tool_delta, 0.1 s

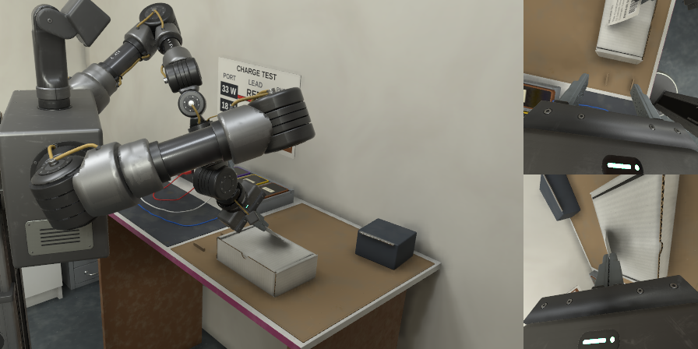R 30 561 1140, 52 71 48, -53 71 -47, 0. L -86 506 1297, 38 90 -23, -73 14 -67, 76. Base. Camera 690, 2 35 94, 100 -5 0

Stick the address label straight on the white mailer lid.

R500516501500501499500 L500500500 B500500500
